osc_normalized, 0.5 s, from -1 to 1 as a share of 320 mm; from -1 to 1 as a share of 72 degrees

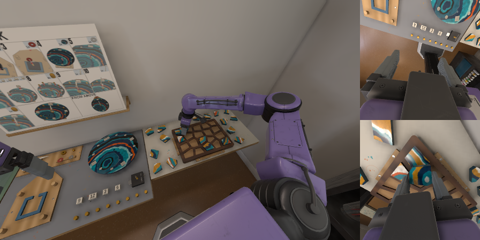R 524 -261 67, 5 6 -100, 74 -67 0, 53. L 373 276 312, 0 0 -100, 0 -100 0, 94. Base. Camera 122 -35 631, 62 -30 -72, -43 -90 0

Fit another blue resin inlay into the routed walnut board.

[-0.201, -0.060, -0.029, 0.038, -0.011, 0.527, 0.06, 0.000, 0.000, 0.000, 0.000, 0.000, 0.000, -1.00, 0.000, 0.000, 0.000]
